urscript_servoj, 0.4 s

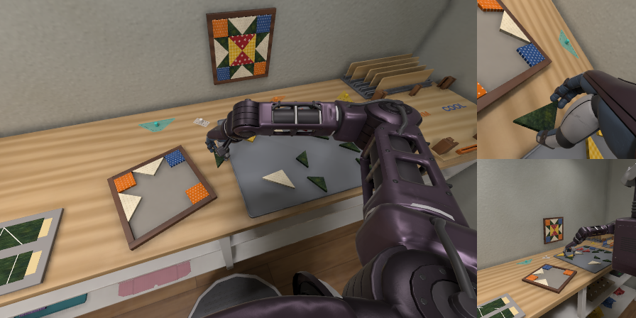R joints 80 47 -89 116 55 -61 47, 494 -77 81, -1 -1 -100, 87 49 -1, 43, tips 13 11 105, 20 67 105, 5 65 105, -8 34 53, -18 33 48. Torso joints 623. Base. Head -17 52. Camera 123 -25 517, 59 -18 -78, -29 -96 0
servoj([1.3993, 0.8168, -1.5472, 2.0288, 0.9676, -1.0658, 0.8227])
rq_move(120)
set_thumb([0.013, 0.011, 0.105])
set_index([0.020, 0.067, 0.105])
set_middle([0.005, 0.065, 0.105])
set_ring([-0.008, 0.034, 0.053])
set_little([-0.018, 0.033, 0.048])
set_torso([0.623])
set_base([0.000, 0.000, 0.0000])
set_head([-0.2991, 0.8999])

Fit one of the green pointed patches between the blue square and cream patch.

servoj([1.4489, 0.4116, -1.6125, 1.7855, 0.8391, -1.2525, 1.2359])
rq_move(166)
set_thumb([0.013, 0.013, 0.105])
set_index([0.020, 0.065, 0.105])
set_middle([0.005, 0.064, 0.105])
set_little([-0.017, 0.034, 0.048])
